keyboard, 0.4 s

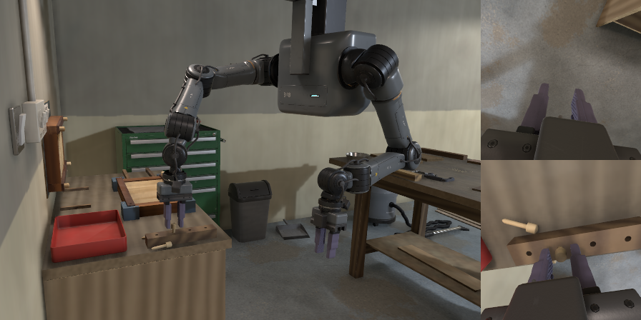R -190 399 1018, -3 100 -3, 91 4 40, 28. L 255 466 985, -7 99 -9, -56 4 83, 35. Base. Camera 458, 0 20 98, 100 -2 0

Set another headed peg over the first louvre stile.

R> f3 x28
